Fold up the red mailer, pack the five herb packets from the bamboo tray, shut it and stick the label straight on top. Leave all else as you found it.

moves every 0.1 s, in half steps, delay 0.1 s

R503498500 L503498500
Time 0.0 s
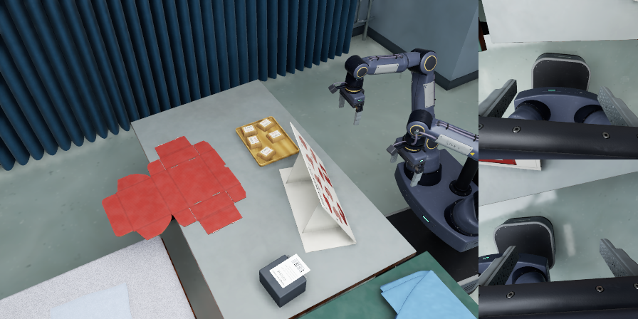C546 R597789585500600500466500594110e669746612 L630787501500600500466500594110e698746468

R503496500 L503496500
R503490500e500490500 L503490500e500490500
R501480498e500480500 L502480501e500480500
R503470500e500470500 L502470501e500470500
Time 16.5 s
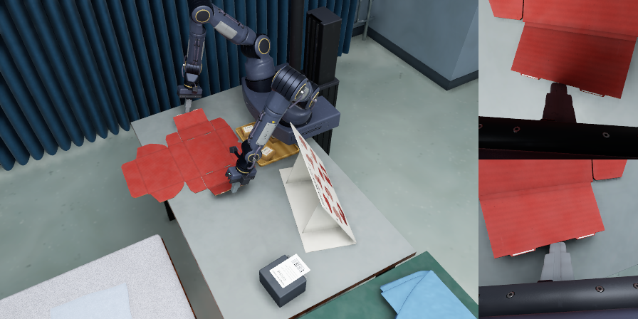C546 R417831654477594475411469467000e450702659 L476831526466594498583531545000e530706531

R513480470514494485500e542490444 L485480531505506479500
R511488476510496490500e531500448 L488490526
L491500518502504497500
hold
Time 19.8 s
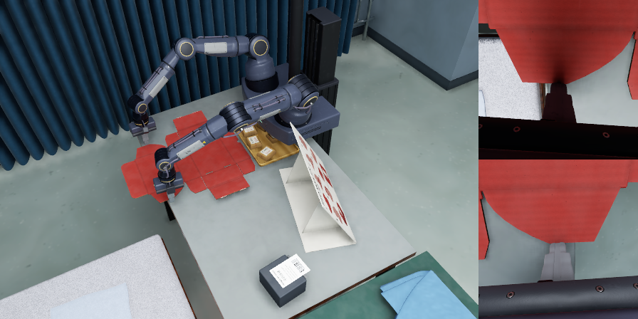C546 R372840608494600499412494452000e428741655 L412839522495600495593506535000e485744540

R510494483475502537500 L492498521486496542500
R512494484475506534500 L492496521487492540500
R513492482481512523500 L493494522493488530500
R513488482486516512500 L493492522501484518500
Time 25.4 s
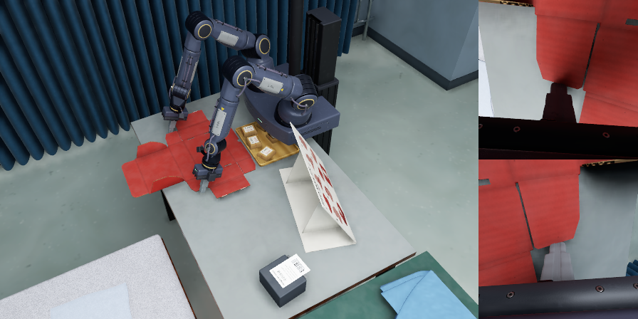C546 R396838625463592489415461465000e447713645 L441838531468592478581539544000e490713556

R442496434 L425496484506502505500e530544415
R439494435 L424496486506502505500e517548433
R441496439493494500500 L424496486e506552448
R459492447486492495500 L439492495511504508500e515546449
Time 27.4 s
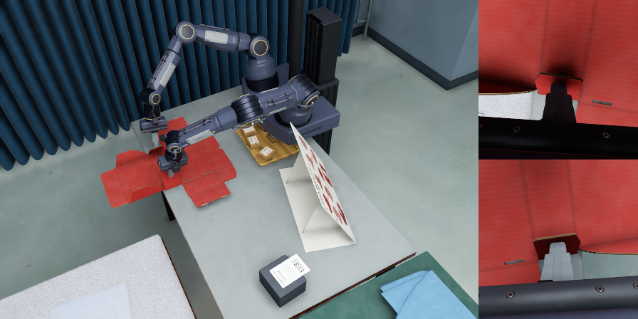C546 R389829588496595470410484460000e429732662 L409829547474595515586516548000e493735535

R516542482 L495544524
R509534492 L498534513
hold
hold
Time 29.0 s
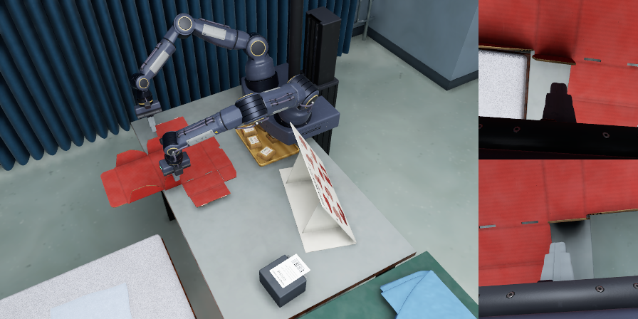C546 R389818607513594469410498456000e428728679 L419818533489598515587502550000e498731532

R628486522469500495540e521470595 L449488532509442512500
R625490516472500507540e529464571 L447488531509442512500
R624494507477500521540 L447488531510444513500
R604498500485500526540 L456490522509452512500
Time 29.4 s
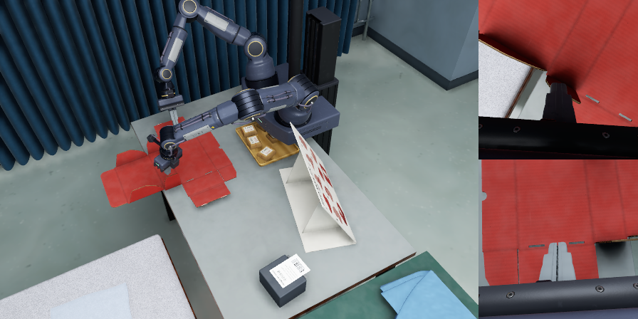C546 R418815610512585448411486457015e436716699 L407815541474595515554502584000e494728537

R578500496491502528540 L466494515506462509500
R568502493493502530539 L469498515504468508500
R569500494493502530500 L469500515504468508500
R569498494493504530500e561444384 L469502512505468506500
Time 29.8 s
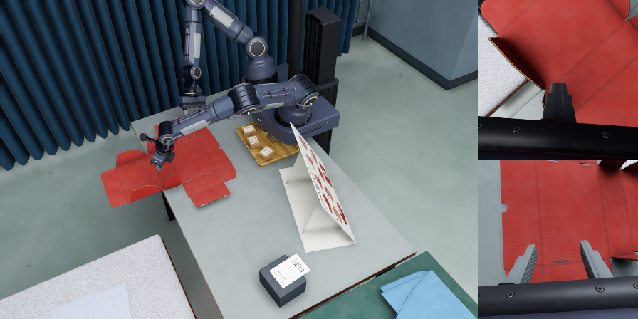C546 R435816609493582442416464460073e446701684 L399814545464593510529500596000e491726542

R568498493492504531500e552468389 L464506511505468506500
R566504494495504534500e541490388 L462510511506464509500
R552526494497504528500e514526384 L453516513507458510500
R538554489497504520500e488562379 L440520513509448512500
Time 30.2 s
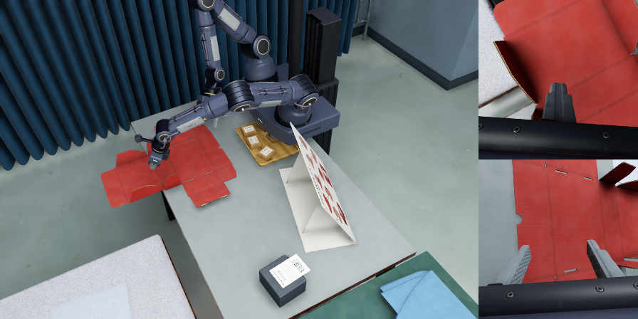C546 R449816607474575440425445464076e453698660 L391816547457590504504497600000e485728548

R521562488497502510500e477572403 L432530514509442512500
R508546489e479554445 L434532516508444513500
R504524495 L448546514506456509500
L465566507505470506500
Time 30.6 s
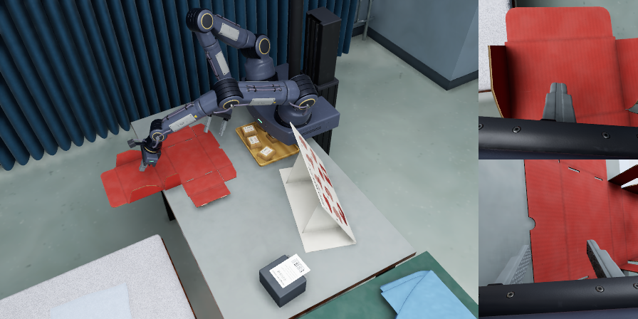C546 R452827605468573439428440465076e449710646 L377823550451587492465489593000e474737562

L481566499502484504500
L492548497
L500534497
L503524500
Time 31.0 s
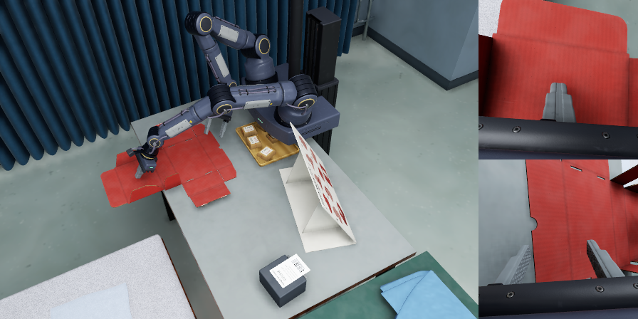C546 R452828605468573439428440465076e449710646 L373835551450586488456486589000e470747565

L504518501
L503510500
L503508500
L503508500
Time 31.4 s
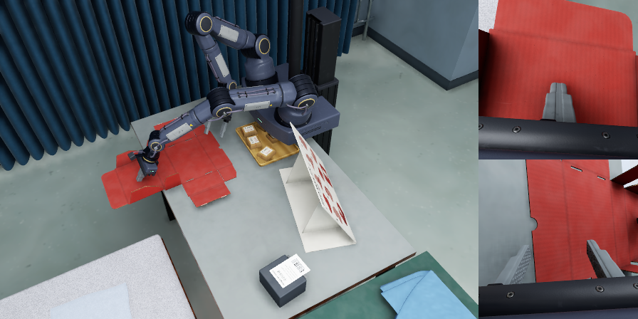C546 R452828605468573439428440465076e449710646 L373838550450586488456487589000e470749565

hold
hold
hold
hold
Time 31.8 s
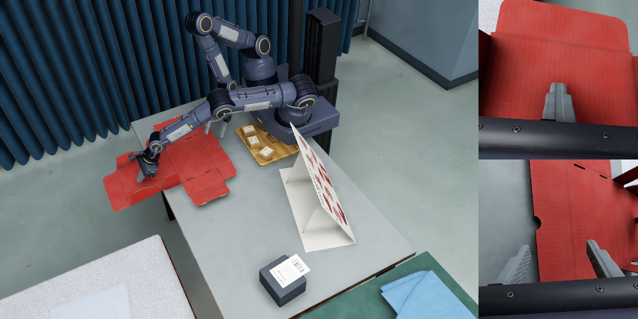C546 R452828605468573439428440465076e449710646 L373840550450586488456487589000e470750565

hold
R501500498
hold
hold
R503498500
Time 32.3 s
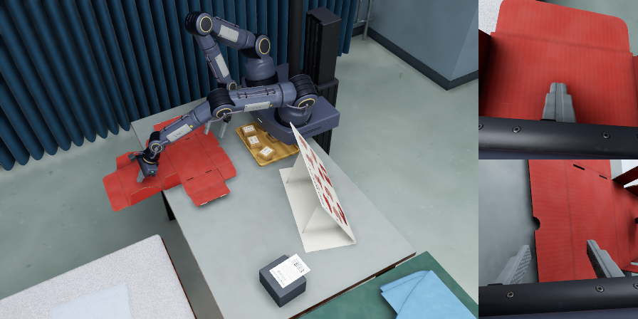C546 R452828605468573439428440465076e449710646 L373840550450586488456487589000e470749565

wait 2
L502504501
L502508501
L502510501
L502510501
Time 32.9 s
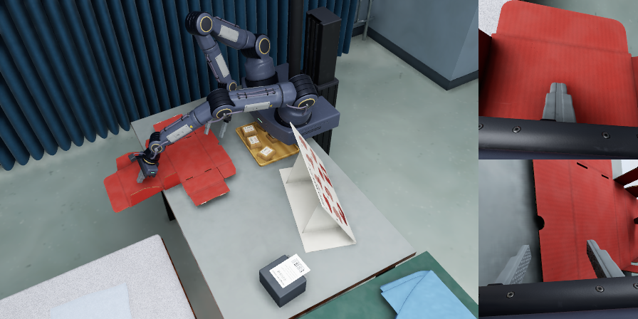C546 R453828605468573439428440465076e449710646 L373841550450586488456487589000e470750565

hold
hold
hold
hold
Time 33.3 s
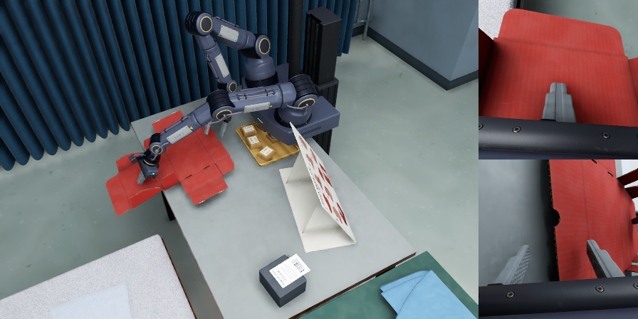C546 R452828605468573439428440465076e449710646 L373842550450586488456487589000e470751565

L502500501
R497502498
R483512492
R472516487 L502498501
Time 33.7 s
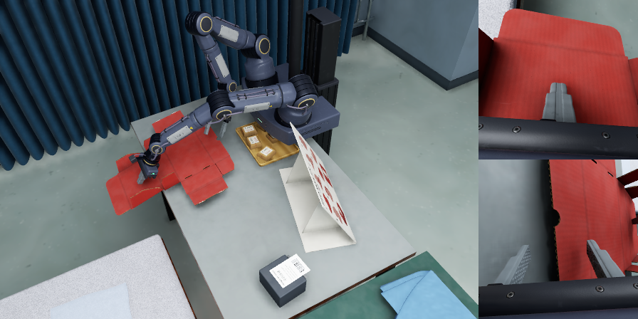C546 R452828604468573439428440465076e448711646 L373842550450586488456487589000e469752565

R469514485 L502496501
R475508487 L502494501
L502492501
R497498500 L503490502
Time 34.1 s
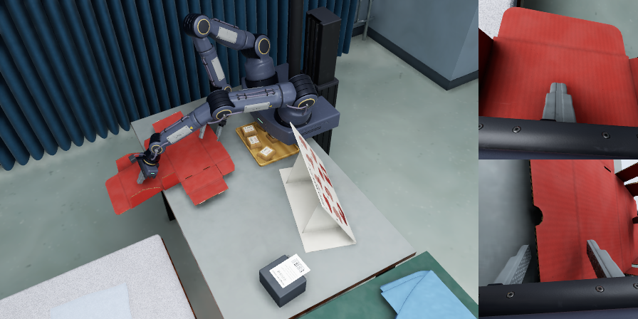C546 R446831601468573439428440465076e446713646 L373842550450586488456487589000e470751565

L503484502
L504478501
L501470498
L518462509499500492540
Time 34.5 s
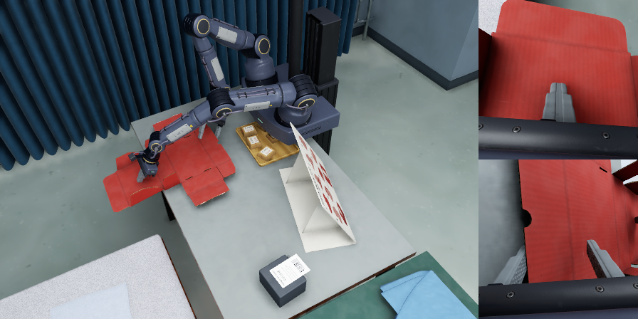C546 R445831601468573439428440465076e446713647 L373838550450586488456487589000e470747565

L566448532496502472540
L608440553497502458540
L624454567502502457540
L629472581508500459540
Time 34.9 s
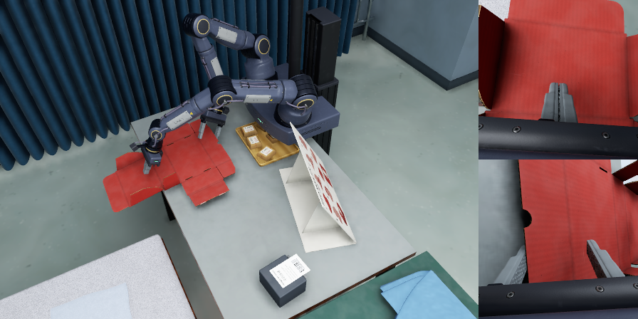C546 R445831601468573439428440465076e446713647 L388828558468594487456498590015e474729569

L629482585514500461540e528440506
L619500581516500465540e521462498
L602534568514500471540e506492499
L575556550508500479540e490516503
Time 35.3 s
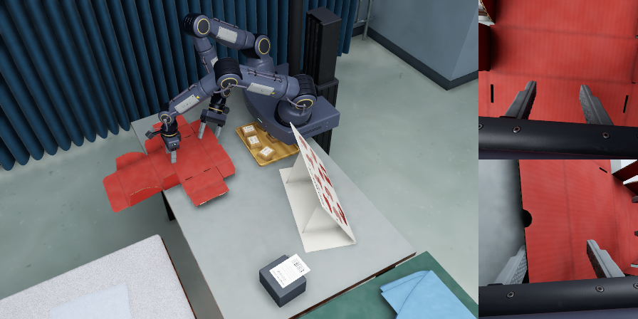C546 R445831601468573439428440465076e446713646 L411825572491599494456501590065e479719570

L537552525506500489530e484526501
L514538508e486526499
L503528500e488522499
L503528500e488522499
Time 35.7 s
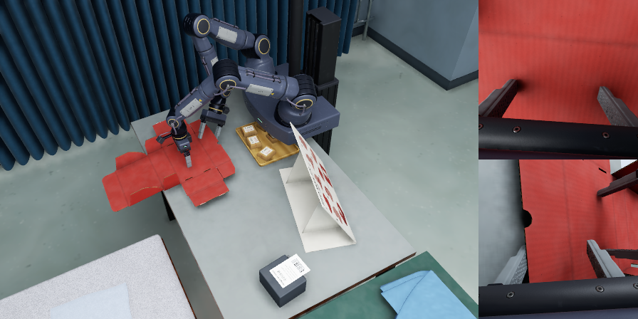C546 R445831601468573439428440465076e446713647 L421836578500600499456501590110e476724571

L503530500e487524500
L503530500e489522502
L503524500e489520504
hold
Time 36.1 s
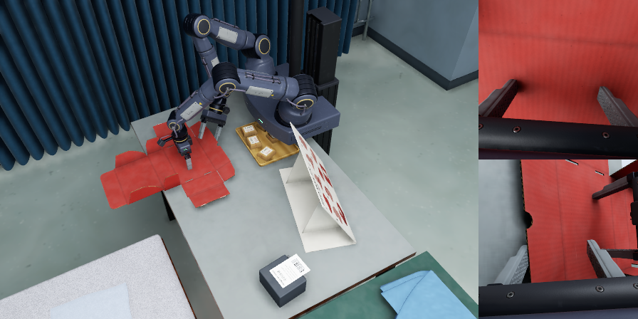C546 R446831601468573439428440465076e446713646 L421839578500600500456500590109e476725570

hold
hold
R496488495501500496500
R492480491502498491500
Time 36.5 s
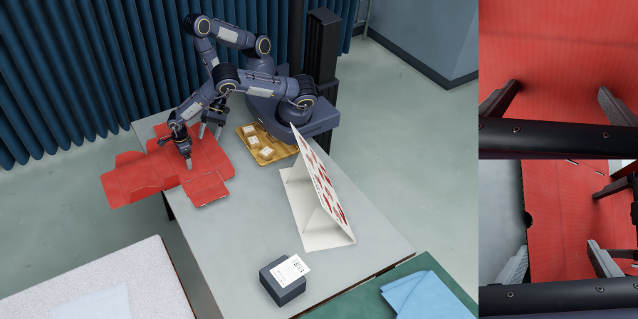C546 R446831601469573439428440465076e447712647 L421839578500600500456500590109e476726570

R482472487504496485500
R474470485505496479500
R462468487505498476500
R450472493505498474500
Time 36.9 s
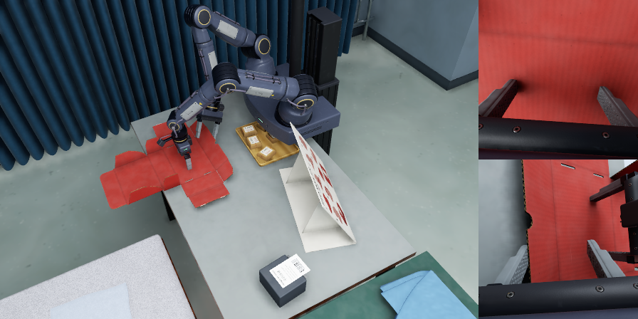C546 R442826600480579442422451461076e446706660 L420839578499600500456500590109e476726570

R438474499505498474500 L506524499497500498500
R430478503503498475500
R426482505500496480500
R422488507498496483500
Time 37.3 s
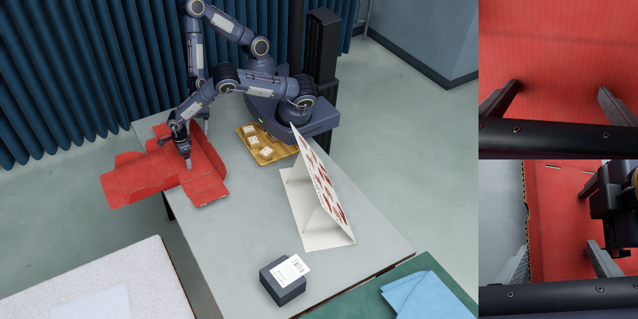C546 R431822599497583444415468458076e437712681 L420839578499600500456500590109e476726570

R420502508498498489500
R409518505501504496500
R427534498501506498500
R428550494
